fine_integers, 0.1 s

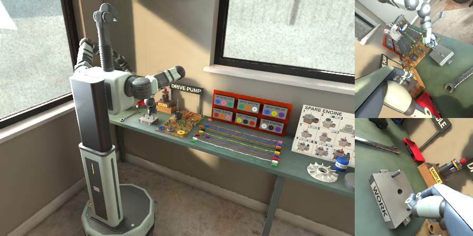R 385 -62 834, 0 0 -100, 95 33 0, 0, tips 29 55 86, 17 35 53, 4 34 53, -9 31 49. L 518 207 1013, 0 0 -100, -7 100 0, 81, tips 13 10 103, 18 -89 104, 3 -89 105, -11 -90 102. Base. Camera -927 -934 1638, 79 40 -46, 46 -89 2
38511,-6247,83375,18231,25556,-5,0,2910,5510,8571,1746,3529,5344,449,3364,5346,-857,3149,4929,51829,20683,101333,-1161,31362,-39,8060,1261,1032,10331,1774,-8900,10427,337,-8949,10526,-1055,-9012,10209,0,0,0

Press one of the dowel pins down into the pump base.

38456,-6160,82542,18227,25563,23,0,2859,5532,8552,1719,3540,5347,450,3366,5334,-857,3128,4958,51816,20681,101337,-1160,31363,-40,8060,1261,1032,10331,1774,-8900,10427,337,-8949,10526,-1055,-9012,10209,2,-2,1
